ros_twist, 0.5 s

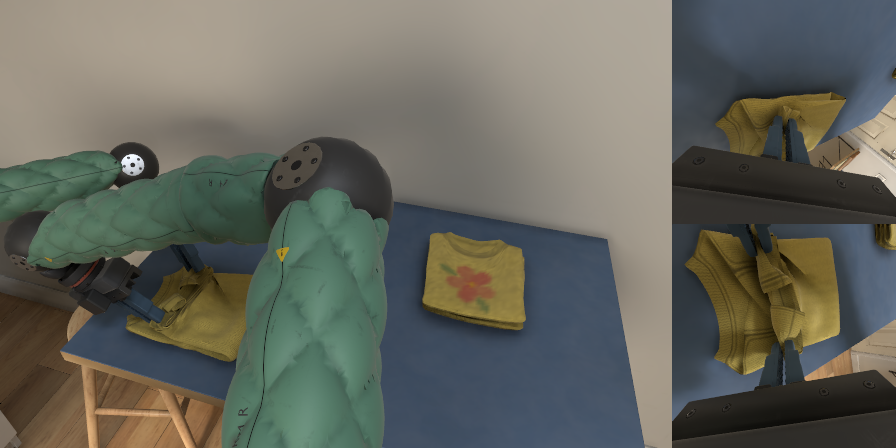R 638 252 44, 25 -54 -80, 6 -82 57, 6. L 767 261 43, -17 -57 -80, 6 -82 57, 7. Camera 239 -243 669, 73 30 -61, 38 -92 0

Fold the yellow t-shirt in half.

right_twist: {linear: {x: -0.001, y: -0.005, z: 0.004}, angular: {x: 0.00, y: 0.00, z: 0.00}}
right_gripper: {position: 0.016}
left_twist: {linear: {x: 0.001, y: -0.004, z: 0.004}, angular: {x: 0.00, y: 0.00, z: 0.00}}
left_gripper: {position: 0.016}
